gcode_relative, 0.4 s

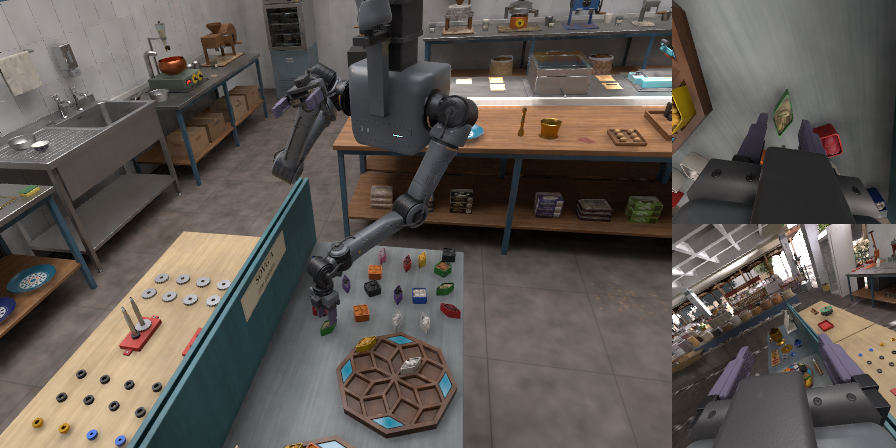R 502 -1 776, 95 30 -8, 27 -93 -26, 94. L 524 44 63, 0 0 -100, -12 -99 0, 45. Base. Camera 1296 796 1143, -63 -55 -55, -61 79 -8

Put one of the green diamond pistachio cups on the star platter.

T2 G91 G1 X0.8 Y0.5 Z-23.5
